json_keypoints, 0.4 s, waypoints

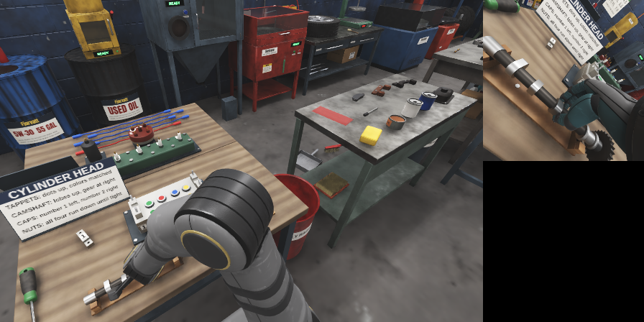R 410 169 44, 0 0 -100, 100 0 0, 14, tips 12 27 104, 19 56 105, 5 52 104. Base. Camera 11 114 696, 64 -41 -65, -54 -84 0
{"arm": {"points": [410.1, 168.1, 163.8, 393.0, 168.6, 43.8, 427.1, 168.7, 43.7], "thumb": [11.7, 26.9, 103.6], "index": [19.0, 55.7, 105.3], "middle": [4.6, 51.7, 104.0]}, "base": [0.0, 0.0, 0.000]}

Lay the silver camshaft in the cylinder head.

{"arm": {"points": [408.2, 162.6, 200.1, 398.5, 168.3, 80.2, 418.6, 168.3, 80.3], "thumb": [17.6, 62.0, 83.5], "index": [16.9, 33.7, 96.3], "middle": [4.7, 35.6, 95.9]}, "base": [0.0, 0.2, 0.000]}
